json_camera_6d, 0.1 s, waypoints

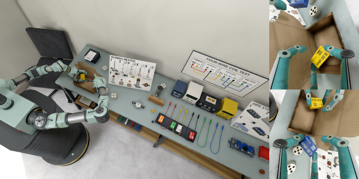R -331 -77 1451, -32 -13 94, 60 -80 9, 60, tips 0 -41 147, 27 15 145, -35 23 147. L -470 -126 1510, 57 27 77, -25 96 -15, 62, tips 0 40 147, 28 -17 146, -37 -23 147. Base. Camera 1442, 5 -46 -89
{"right": {"position": [-0.331, -0.077, 1.451], "rotation": [-0.736, -0.589, -0.334, 0.597, -0.797, 0.092], "gripper": 0.060, "thumb": [0.000, -0.041, 0.147], "index": [0.027, 0.015, 0.145], "middle": [-0.035, 0.023, 0.147]}, "left": {"position": [-0.470, -0.126, 1.510], "rotation": [0.781, 0.111, -0.614, -0.253, 0.956, -0.150], "gripper": 0.062, "thumb": [0.000, 0.040, 0.147], "index": [0.028, -0.017, 0.146], "middle": [-0.037, -0.023, 0.147]}, "base": [0.000, 0.000, 0.000]}

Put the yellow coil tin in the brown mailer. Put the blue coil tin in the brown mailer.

{"right": {"position": [-0.312, -0.068, 1.448], "rotation": [-0.737, -0.589, -0.331, 0.596, -0.798, 0.092], "gripper": 0.047, "thumb": [0.000, -0.036, 0.146], "index": [0.029, 0.017, 0.146], "middle": [-0.032, 0.015, 0.146]}, "left": {"position": [-0.437, -0.113, 1.527], "rotation": [0.776, 0.113, -0.620, -0.263, 0.952, -0.156], "gripper": 0.048, "thumb": [0.000, 0.034, 0.146], "index": [0.031, -0.018, 0.146], "middle": [-0.032, -0.017, 0.146]}, "base": [0.000, 0.000, 0.000]}
